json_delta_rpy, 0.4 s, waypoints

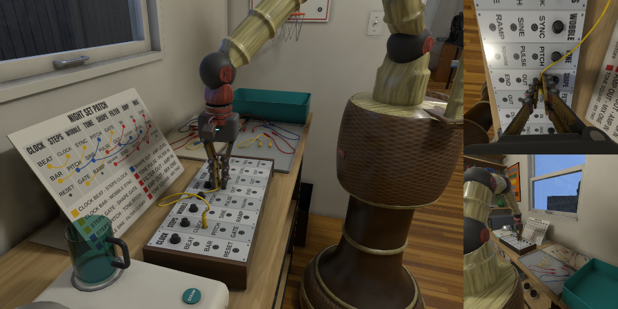R 663 310 919, 0 0 -100, 96 -26 0, 8. Base. Camera 687 1012 1318, -7 -90 -42, -100 8 0

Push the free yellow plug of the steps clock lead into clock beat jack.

{"arm": {"position": {"x": -0.7, "y": 1.3, "z": 5.8}, "rotation": {"roll": 0.0, "pitch": 0.1, "yaw": 0.0}, "grip": 0.00}}
